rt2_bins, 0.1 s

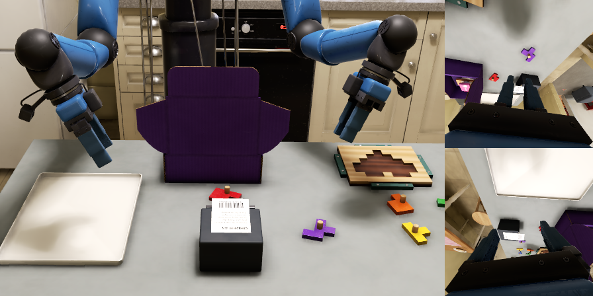R 549 -248 200, 16 44 -89, -98 0 -18, 87. L 548 247 198, 15 -44 -88, 98 0 17, 24. Base. Camera 1508 -187 737, -86 16 -49, 17 98 1

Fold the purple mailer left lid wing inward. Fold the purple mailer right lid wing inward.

0 128 128 128 128 128 128 20 128 128 128 128 128 128 190 127 129 127
